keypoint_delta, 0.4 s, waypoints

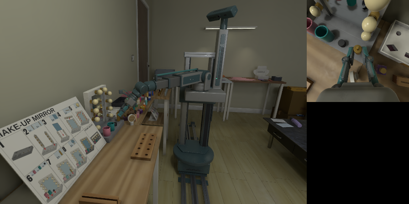R -226 402 1034, -64 73 -25, -36 0 93, 20. Base. Camera 492, 0 29 96, 100 -1 0

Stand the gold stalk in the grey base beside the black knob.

R504505478480501556504500520 B500500500
